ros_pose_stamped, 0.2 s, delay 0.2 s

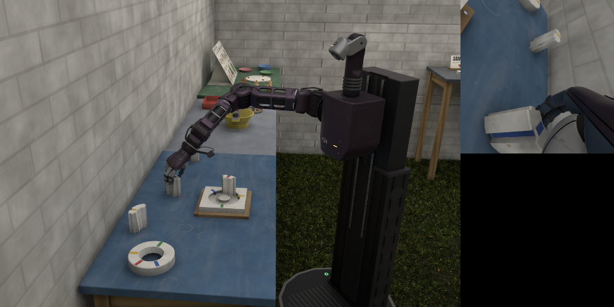R 650 -243 65, 18 -33 -93, 87 49 0, 44, tips 13 11 104, 20 68 106, 5 68 105, -8 34 55, -18 33 50. Base. Camera 1091 1232 807, -38 -84 -39, -91 41 0
pose: {position: {x: 0.6497, y: -0.2434, z: 0.0654}, orientation: {x: 0.496, y: 0.847, z: -0.096, w: 0.165}}
gripper: {position: 0.0444}
thumb: {thumb_x: 0.0125, thumb_y: 0.0108, thumb_z: 0.1042}
index: {index_x: 0.0202, index_y: 0.0677, index_z: 0.1056}
middle: {middle_x: 0.0052, middle_y: 0.0678, middle_z: 0.1052}
ring: {ring_x: -0.0079, ring_y: 0.0341, ring_z: 0.0554}
little: {little_x: -0.0176, little_y: 0.0326, little_z: 0.0504}
base: {forward: 0.0000, left: 0.0000, turn_left: 0.000}

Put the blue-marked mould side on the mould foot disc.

pose: {position: {x: 0.6493, y: -0.2434, z: 0.0657}, orientation: {x: 0.496, y: 0.847, z: -0.097, w: 0.166}}
gripper: {position: 0.0307}
thumb: {thumb_x: 0.0135, thumb_y: 0.0218, thumb_z: 0.1052}
index: {index_x: 0.0192, index_y: 0.0637, index_z: 0.1066}
middle: {middle_x: 0.0022, middle_y: 0.0638, middle_z: 0.1062}
ring: {ring_x: -0.0080, ring_y: 0.0342, ring_z: 0.0548}
little: {little_x: -0.0174, little_y: 0.0325, little_z: 0.0505}
